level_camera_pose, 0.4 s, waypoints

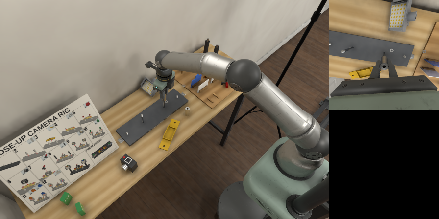R 4 940 757, 0 100 0, 54 0 84, 19. Base. Camera 1060, 1 82 58, 100 -1 0
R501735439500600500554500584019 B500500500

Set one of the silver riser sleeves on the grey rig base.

R501737439500600500554500584010
